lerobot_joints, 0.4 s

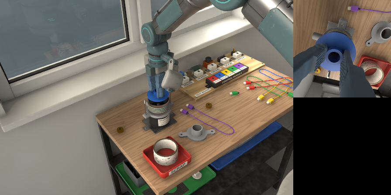R joints 2 55 76 0 49 -90, 697 -23 159, 0 0 -100, -100 3 0, 30. Torso joints 258. Camera 25 460 783, 67 -42 -61, -58 -81 -8
{"j1.pos": 2.0, "j2.pos": 54.8, "j3.pos": 76.0, "j4.pos": 0.2, "j5.pos": 49.1, "j6.pos": -90.3, "grip.pos": 34, "t1.pos": 257.5}

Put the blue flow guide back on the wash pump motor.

{"j1.pos": 2.0, "j2.pos": 55.1, "j3.pos": 75.8, "j4.pos": 0.3, "j5.pos": 49.2, "j6.pos": -90.4, "grip.pos": 1, "t1.pos": 257.6}
